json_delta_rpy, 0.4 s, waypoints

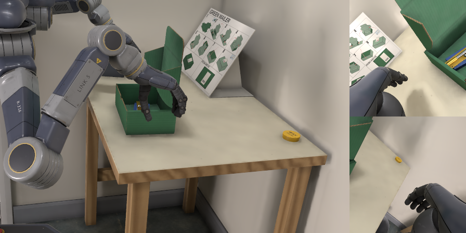R 445 -260 963, 18 0 -98, 96 24 17, 54, tips 15 12 125, 21 82 126, 4 81 126, -13 81 122, -28 84 110. L 365 286 919, 2 -1 -100, -100 5 -2, 96, tips 15 12 123, 21 -104 125, 4 -106 125, -13 -107 122, -28 -104 102. Base. Camera 292 -1249 1389, 17 90 -40, 99 -14 9

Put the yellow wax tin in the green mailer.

{"right": {"position": {"x": 97.9, "y": 42.5, "z": -25.7}, "rotation": {"roll": -8.0, "pitch": -1.0, "yaw": 12.3}, "grip": 0.75, "thumb": {"thumb_x": 0.0, "thumb_y": -8.9, "thumb_z": -0.2}, "index": {"index_x": 0.0, "index_y": 8.5, "index_z": -0.3}, "middle": {"middle_x": 0.0, "middle_y": 9.0, "middle_z": 0.0}, "ring": {"ring_x": 0.0, "ring_y": 10.3, "ring_z": -0.1}, "little": {"little_x": 0.0, "little_y": 8.0, "little_z": -1.5}}, "left": {"position": {"x": 60.2, "y": 14.7, "z": -3.4}, "rotation": {"roll": -0.6, "pitch": -4.3, "yaw": -27.6}, "thumb": {"thumb_x": 0.0, "thumb_y": 0.1, "thumb_z": 0.0}, "index": {"index_x": 0.1, "index_y": -1.7, "index_z": -0.6}, "middle": {"middle_x": 0.0, "middle_y": -0.2, "middle_z": 0.0}, "ring": {"ring_x": -0.1, "ring_y": 0.3, "ring_z": -0.1}, "little": {"little_x": -0.6, "little_y": -0.7, "little_z": -0.6}}, "base": {"forward": 0.2, "left": 0.0, "turn_left": 0.0}}
